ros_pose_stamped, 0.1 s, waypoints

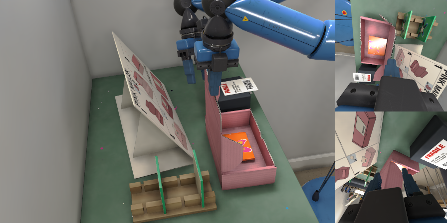R 623 -175 173, -5 48 -88, -80 -54 -25, 53. L 617 33 279, 8 0 -100, 100 1 8, 0. Base. Camera 750 745 815, -1 -77 -64, -99 10 -10
right_pose: {position: {x: 0.6233, y: -0.1746, z: 0.1728}, orientation: {x: -0.867, y: 0.431, z: 0.134, w: 0.211}}
right_gripper: {position: 0.0532}
left_pose: {position: {x: 0.6167, y: 0.0333, z: 0.2792}, orientation: {x: 0.704, y: 0.709, z: 0.028, w: 0.025}}
left_gripper: {position: 0.0000}
base: {forward: 0.0000, left: 0.0000, turn_left: 0.000}

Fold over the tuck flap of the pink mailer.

right_pose: {position: {x: 0.6234, y: -0.1749, z: 0.1732}, orientation: {x: -0.869, y: 0.428, z: 0.132, w: 0.212}}
left_pose: {position: {x: 0.6129, y: 0.0334, z: 0.2737}, orientation: {x: 0.704, y: 0.709, z: 0.027, w: 0.025}}
left_gripper: {position: 0.0003}
base: {forward: 0.0001, left: 0.0001, turn_left: 0.000}
